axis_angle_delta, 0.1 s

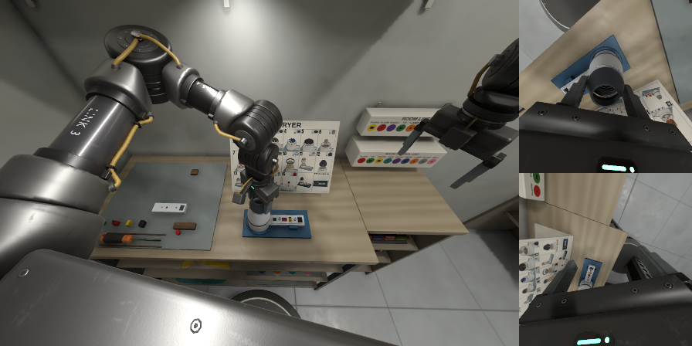R 485 -311 341, 0 0 -100, -73 -69 0, 110. L 412 80 155, 0 0 -100, 57 82 0, 63. Base. Camera 126 16 640, 64 14 -76, 21 -98 0

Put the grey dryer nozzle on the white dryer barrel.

right position: 0.0 0.0 0.0
left position: 0.0 0.0 0.0; gripper: 7.8
